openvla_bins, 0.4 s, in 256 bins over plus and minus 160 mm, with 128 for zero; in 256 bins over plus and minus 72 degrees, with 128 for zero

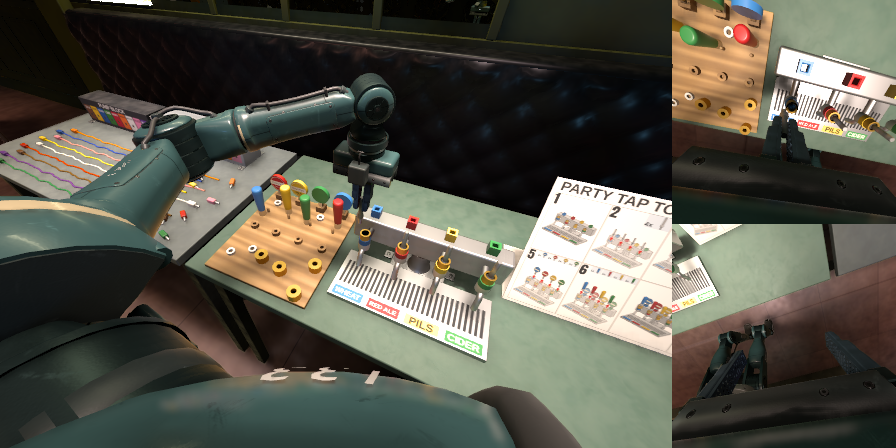R 460 168 118, 0 71 71, 85 37 -37, 110. L 53 -43 560, -1 71 71, 90 31 -30, 9. Base. Head 32 45. Camera 586, 0 -71 -71

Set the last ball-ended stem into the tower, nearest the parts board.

128 128 128 128 128 128 255 137 138 133 128 128 128 0 128 128 128 128 128
